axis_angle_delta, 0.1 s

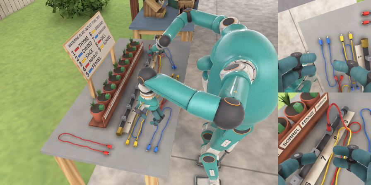R 506 -305 133, 44 -54 -71, -83 -55 -9, 27, tips 0 -22 130, 12 21 130, -12 21 130. L 368 418 232, 2 1 -100, 94 -34 2, 26, tips 0 22 129, 12 -21 130, -12 -21 130. Base. Camera 190 1028 933, 25 -72 -65, -96 -25 -8

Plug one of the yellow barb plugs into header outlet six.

right position: -1.0 5.4 1.4; rotation: 0.84 0.41 -0.36 15.0; gripper: 2.7; thumb: 0.0 0.0 0.0; index: 0.0 0.0 0.0; middle: 0.0 0.0 0.0
left position: 0.0 0.0 0.0; thumb: 0.0 0.0 0.0; index: 0.0 0.0 0.0; middle: 0.0 0.0 0.0
